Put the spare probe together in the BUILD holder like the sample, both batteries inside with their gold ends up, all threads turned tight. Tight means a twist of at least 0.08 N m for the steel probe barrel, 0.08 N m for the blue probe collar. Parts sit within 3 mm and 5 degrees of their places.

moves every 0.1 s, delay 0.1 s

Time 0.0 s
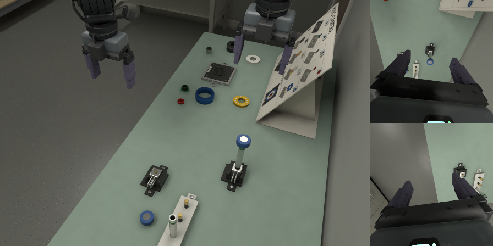C547 R455620401500600500592500462094e424568486 L544603393500600500592500462094e536570480

hold
B504498500
B515492500
B528484500
B539478500
B545475500
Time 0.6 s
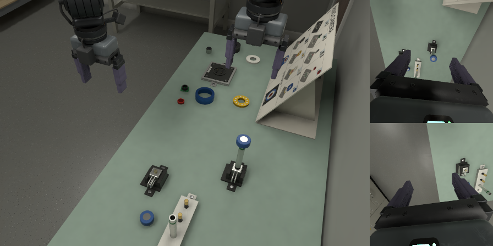C547 R445620393500600500592500462094e414568478 L534603385500600500592500462094e526570472

B545475500
B538478501
B528484501
B514492500
hold
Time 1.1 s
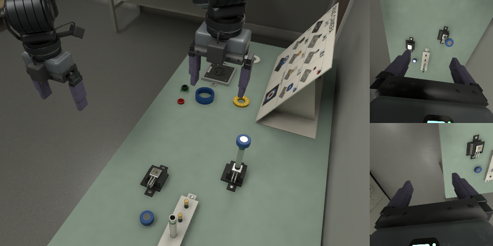C547 R428620380500600500592500462094e398568465 L517603372500600500592500462094e510570459

hold
hold
hold
hold
L499500498499498500460
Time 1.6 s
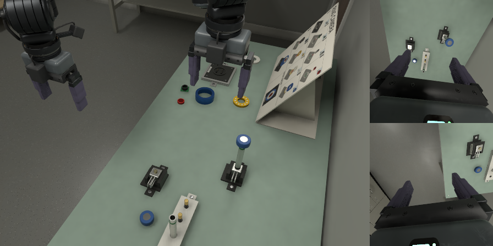C547 R429620381500600500592500462094e398568466 L518603373500600500592500462094e510570460

L494501486493488502460e497501499
L488503473487476503460e493501496
L483509460488465502500e505502484
L480514450491457500500
L479519447494454499460
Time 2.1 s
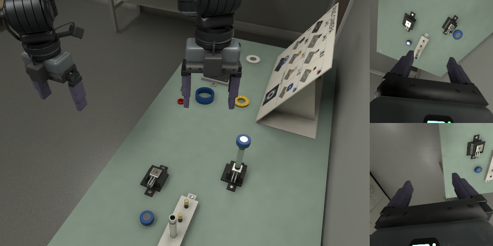C547 R429620381500600500592500462094e398568465 L511607355503599483599499513066e514571451

L479524450496453499468
L479528452499452500500
L480531454501453502500
L481534458502453504500
L482536465503454507500
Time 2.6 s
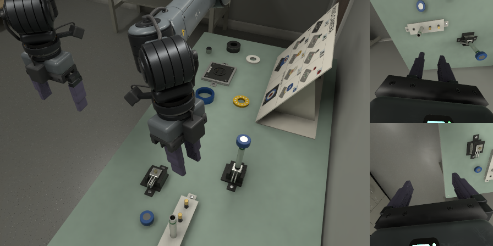C547 R429620380500600500592500462094e398568465 L500624329515599492550500587034e509568418

L485532477503461511500
L488525489503471513500
L494515498502484509500
L498505500
hold
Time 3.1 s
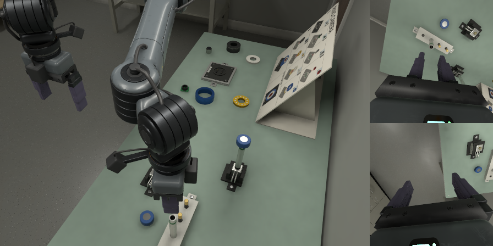C547 R429620380500600500592500462094e398568465 L495635323500600501507499600034e492563406

L500500500
hold
R500505500e500505500 L500505500e499505501
R500513500e500513500 L500513500e499514501
R500521501e500520500 L500521501e499520501
R500524500e500521500 L500524501e498521500
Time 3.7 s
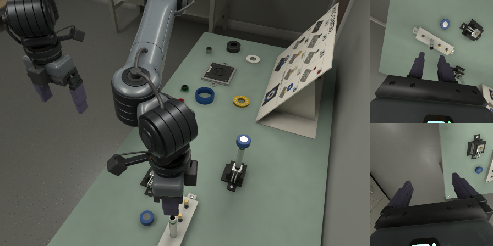C547 R429624380500600500592500462094e398573465 L495639323500600500507500600034e491568407

R500524500e500521500 L500524500e498520500
R500521499e500520500 L500521499e499520500
R500515500e500520500 L500515500e502521501
Re500512500 Le502513502
hold
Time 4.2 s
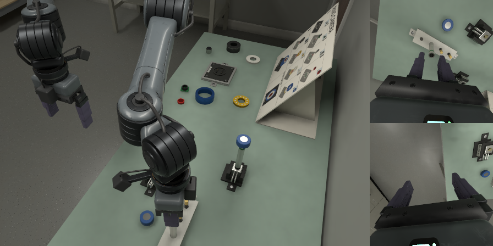C547 R429635381500600500592500462094e398583465 L495650323500600500507500600034e492578407

hold
hold
hold
L500511500
L499522500500500501500
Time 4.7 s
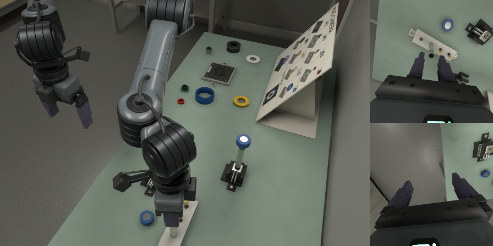C547 R429635380500600500592500462094e398583465 L495650323500600500507500600034e491578406

L499525501
L499522500499500500474
L500514500
L500506501
L500501500
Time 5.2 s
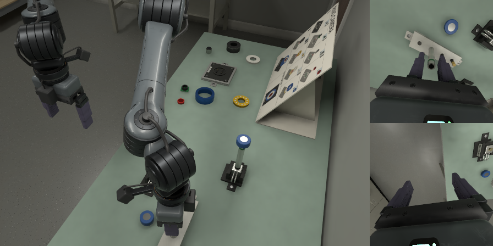C547 R429635380500600500592500462094e398583465 L494661323500600500507500600034e488576405

hold
hold
hold
hold
L500487500500488500500
L500474503500475500500
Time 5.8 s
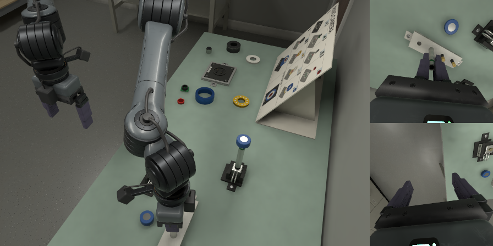C547 R429635381500600500592500462094e398583465 L495659323500600499500501600016e487576405

L497468516501465500500
L494469531501458500500
L490478546501455500500e522517531
L487489555501455500500e540519539
L487499560501455500500e544516543
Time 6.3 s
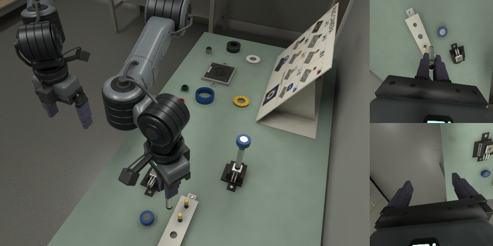C547 R429635380500600500592500462094e398583465 L491645338500600499436501577015e491581414

L487504557501456501500e536511544
L490506545501462501500e521506536
L493506530501471500500e509503525
R500500499 L496503514501484500500e503502513
L499501505e501501504
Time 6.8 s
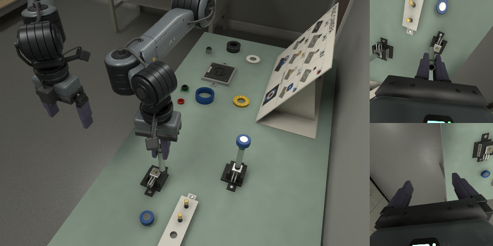C547 R429635381500600500592500462094e398583465 L486647362500600500402500518015e507587436

hold
hold
hold
hold
L494502501
L489504502e490501507
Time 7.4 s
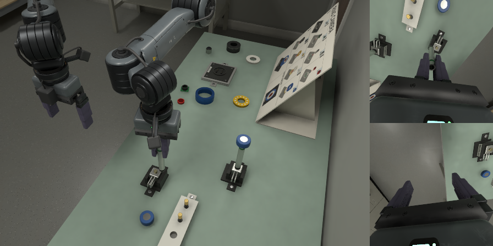C547 R429635380500600500592500462094e398583465 L486647363500600500402500517015e507587436

L488504502e490501509
L492504502e490501507
L496504501e489501506
L499505500e489501506
Le494501504
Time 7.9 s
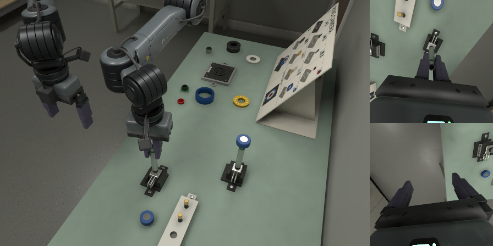C547 R429635380500600500592500462094e398583465 L481650364500600500402500518015e501587439

L500501500
hold
hold
L500500500500524500500
L500500500500548500500
L500500500500556501500
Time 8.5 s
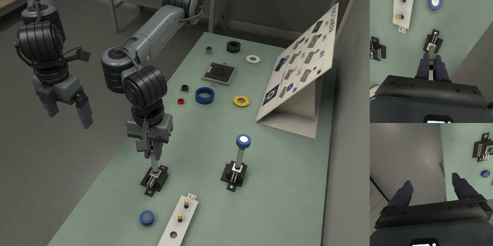C547 R429635380500600500592500462094e398583465 L481650364500600500409500542016e502587442

L500500500500556501500
L499500501499556500500
L499500501499555500500
L500500500500555500500
L500500500501556500500
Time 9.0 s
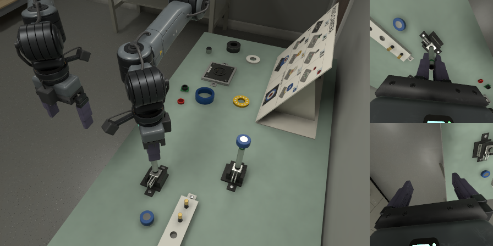C547 R429635381500600500592500462094e398583465 L481650364500600499494501600015e504587448

L500500501501556500500
L500500501500555500500
L500500501500555501500
L500500500501556500500
L500500500501556500500
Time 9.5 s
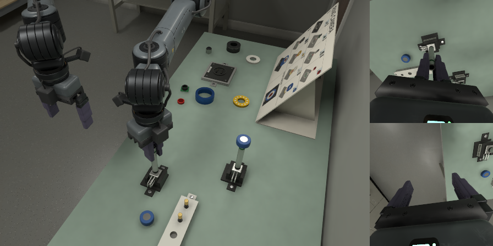C547 R429635380500600500592500462094e398583465 L481650364500600500585501552015e505587451

L500500500500556500500
L500500501500556500500
L500501500500556500500
L500501500500555500500
L500501500500555500500
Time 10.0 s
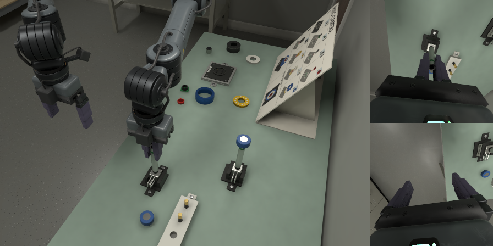C547 R429635380500600500592500462094e398583465 L481650364500600500586500449015e504587450

L500501500500556500500
L500501500500556500500
L500501500500555500500e499501487
L500501500500556500500
L500501500500556500500
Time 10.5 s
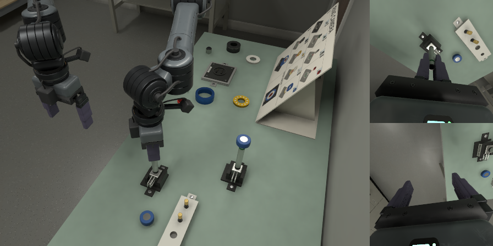C547 R429635380500600500592500462094e398583465 L481651364500600500506500400015e504587446

L500501500500556500500
L500501500500555500500e502500490
L500501500500555500500e502500497
L500501500500555500500e503500500
L500501500500556500500e502500499
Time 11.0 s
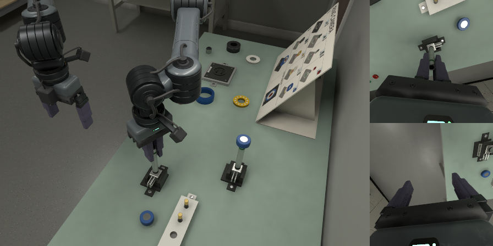C547 R429635380500600500592500462094e398583465 L481651364500600500410500457015e504587440

L500501500500556500500e501500500
L500501500500554500512e501500500
L500501501500547500500e502500499
L500501500500537500500e502500500
L500501500500521500500
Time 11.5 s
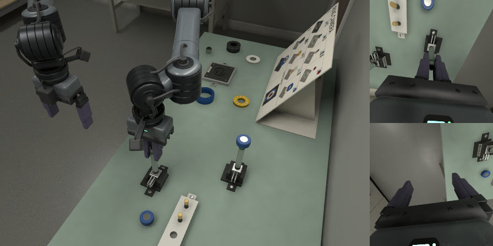C547 R429635380500600500592500462094e398583465 L481651364500600500414500552016e505587440

L499500500500507500500
hold
L500500500
hold
hold
hold
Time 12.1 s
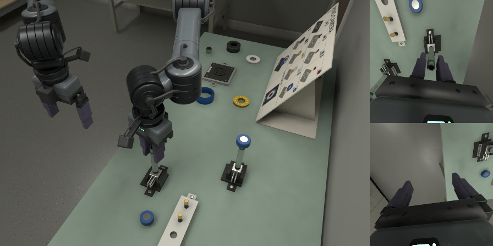C547 R429635380500600500592500462094e398583465 L481651364500600500422500562027e505587440

L500500500500475500500
L500500500500450500500
L500500501500443500500
L501500500500443500500
L501500500500442500500
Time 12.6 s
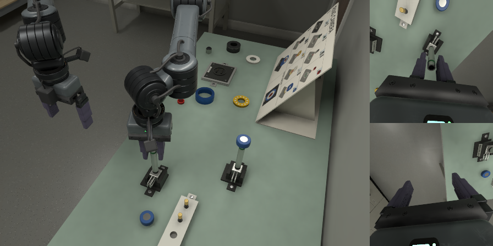C547 R429635380500600500592500462094e398583465 L482651364500600500401500484027e504587445

L500500501500442499500
L500500501500443499500
L501500500499443499500
L501500500499443500500
L500500500500443500500
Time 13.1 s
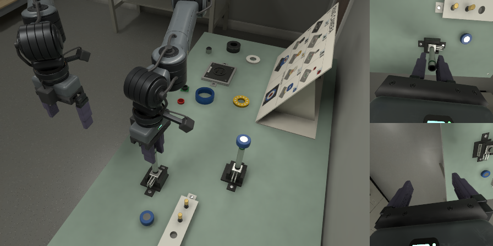C547 R429635380500600500592500462094e398583465 L482651364500600500460500408027e505587449

L499500500500443500500
L500500500500443500500
L501500500500443500500
L500500500500443499500
L500500500500442499500
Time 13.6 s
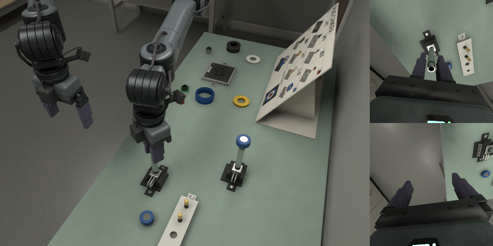C547 R429635380500600500592500462094e398583465 L482651364500600500573500431027e505587451

L500500500500442500500
L500500500500443500500
L500500500500443500500
L500500499500442500500
L500500500500443500500e495501486
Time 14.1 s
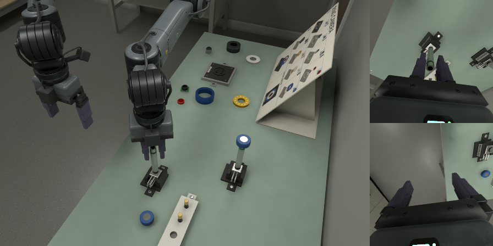C547 R429635381500600500592500462094e398583465 L482651364499600500593500536027e503587448

L500500500500443500500
L500500499500442500500
L500500500501443500500
L500500500501443500500e498499492
L500500500500443499500e502499498
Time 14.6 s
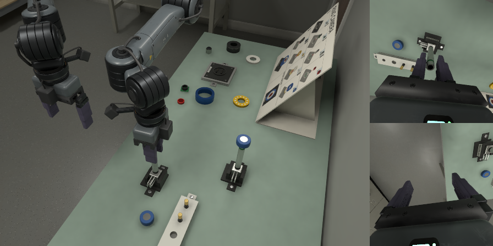C547 R429635380500600500592500462094e398583465 L481651364499600500509500600027e499587442

L501500501500443499500e501499500
L500500500500442500500e500500500
L499500499500443500481e500500500
L500500500500451500500e500500500
L500500500500462500500e500500500
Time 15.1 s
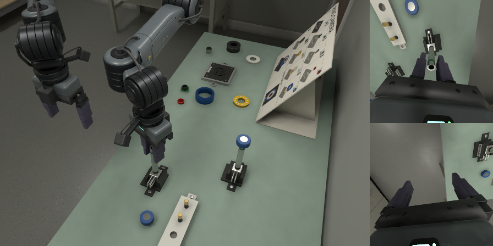C547 R429635380500600500592500462094e398583465 L482651364500600500423500564027e500587442

L500500500500479500500
hold
hold
hold
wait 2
L500500500500525500500
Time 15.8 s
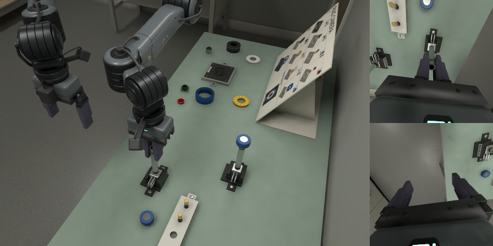C547 R429635380500600500592500462094e398583465 L482651364500600500409500541015e500587442

L500500500500549500500
L500500500500557500500
L500500500500558500500
L500500500500558501500
L500500501500557500500
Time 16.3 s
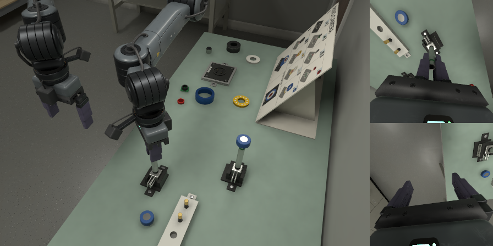C547 R429635380500600500592500462094e398583465 L482651364500600500479500598015e503587447

L500500501500557500500
L500500501501557500500
L500500501501557500500
L500500501501557500500
L500500501501557500500
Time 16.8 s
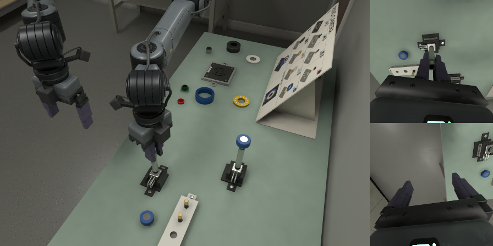C547 R429635380500600500592500462094e398583465 L482651364500600499571501570015e505587451

L501500501501558500500
L501500501501558499500
L501500501501557499500
L501500501501557499500
L501500501501557500500
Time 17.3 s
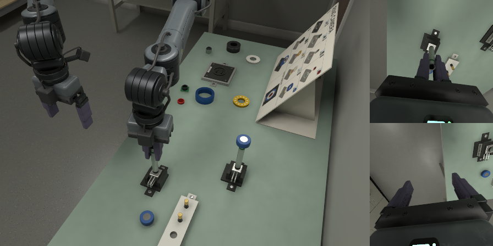C547 R429635380500600500592500462094e398583465 L481651364500600500594500467016e505587451

L501500501501557500500
L500500501500558499500
L501501501500558499500
L501501500501557500500
L501500500501557499500
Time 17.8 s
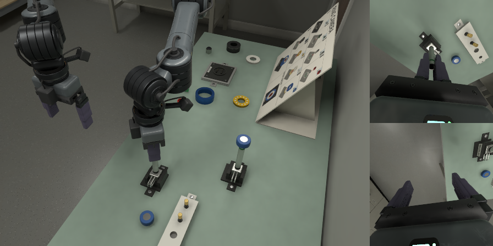C547 R429635380500600500592500462094e398583465 L482651364500600499512499401016e505587448

L500500501500557499500
L501500501500557500500
L501500500501557500500e499500487
L500500500501558499500e497500494
L500500501500558499500e498501499
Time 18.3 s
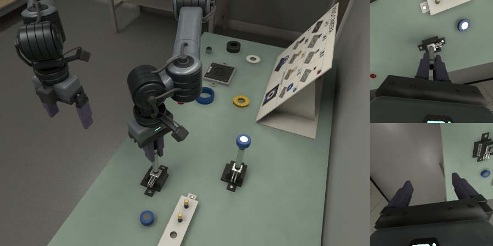C547 R429635380500600500592500462094e398583465 L482651364500600499411499455016e506587440

L500500501500558500500e499500500
L501500501501556500512e497500500
L500500500501548499500e497500499
L500500500500537499500
L500500500500521500500
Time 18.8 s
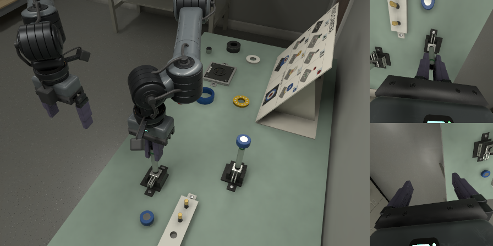C547 R429635380500600500592500462094e398583465 L482651364500600499414500552025e506587440

L500500500501507500500
hold
hold
hold
hold
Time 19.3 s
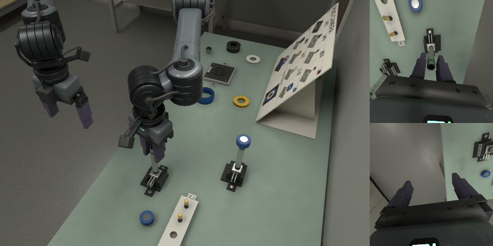C547 R429635380500600500592500462094e398583465 L482651364500600500421500562028e505587439

hold
L500500500500475500500
L500500499500451500500
L500500501500443500500
L500500500499442499500
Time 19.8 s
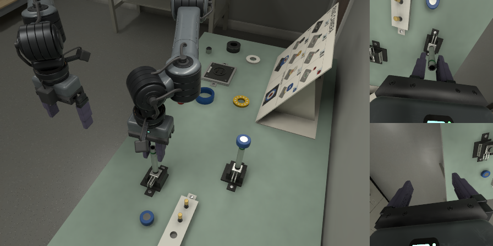C547 R429635380500600500592500462094e398583465 L482651364500600500400500506028e504587443

L500500500499443499500
L500500500500443500500
L500500500500443500500
L500500500500443500500
L500500500499443499500
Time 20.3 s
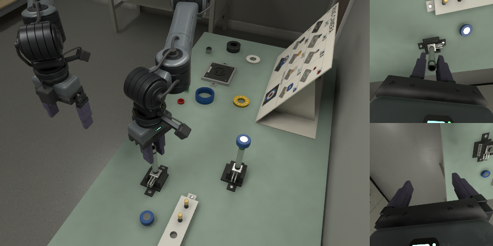C547 R429635380500600500592500462094e398583465 L482651364500600500450500413028e504587449

L500500501500443499500
L500500500500443500500
L499500500500443500500
L500500500500443500500
L501500500500442500500
